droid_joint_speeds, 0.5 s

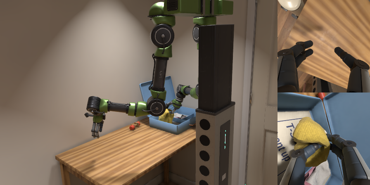R joints 30 -8 94 19 -85 -30, 487 -327 128, 77 18 -62, 64 -20 74, 0, tips 0 -7 144, 12 10 147, -12 8 146. L joints 45 1 100 49 -101 82, 435 425 200, 19 -3 -98, 50 -86 12, 52, tips 0 35 145, 12 -34 146, -12 -34 146. Torso joints 818. Base. Camera -731 1243 782, 68 -69 -24, -72 -69 -5

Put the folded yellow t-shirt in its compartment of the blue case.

[-0.05, -0.04, 0.03, -0.03, 0.03, 0.05, 1.00, 0.000, 0.000, 0.000, 0.000, 0.000, 0.000, 0.000, 0.000, 0.000, 0.00, 0.00, 0.00, 0.00, 0.00, 0.00, 0.58, 0.000, 0.000, 0.000, 0.000, 0.000, 0.000, 0.000, 0.000, 0.000, 0.000, 0.000, 0.000, 0.000]
